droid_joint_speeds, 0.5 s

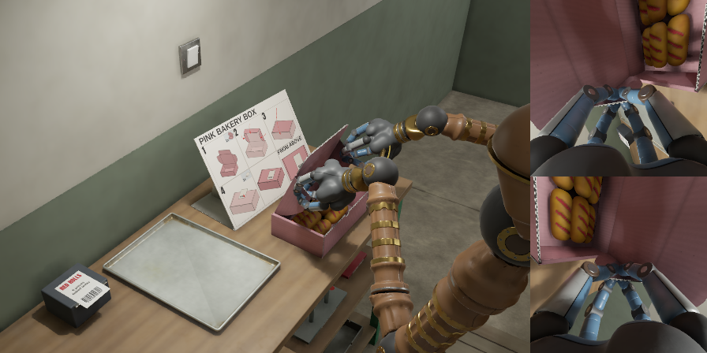R joints 70 49 -95 113 32 -50 58, 778 -211 1026, 73 32 -60, 68 -35 64, 3, tips 0 -11 178, 9 1 177, -5 12 178, -13 -1 178. L joints 16 14 -51 115 -23 -81 75, 725 21 1027, 80 6 -60, -43 -63 -64, 4, tips 0 12 179, 9 -1 175, -7 -12 179, -13 1 179. Torso joints 461. Base. Camera -127 918 1936, 61 -55 -57, -66 -75 0

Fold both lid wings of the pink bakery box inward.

[0.68, -0.37, -0.54, -0.07, -0.45, 0.93, -0.27, 1.00, -0.002, 0.001, -0.002, 0.000, 0.000, 0.000, 0.006, 0.001, 0.002, -0.004, 0.003, 0.004, 0.12, -0.64, 0.00, -0.14, -1.01, 1.04, 0.26, 1.00, 0.000, 0.000, 0.000, 0.000, 0.000, 0.000, 0.000, 0.000, 0.000, 0.000, 0.000, 0.000, 0.000, 0.000, 0.000, 0.000]
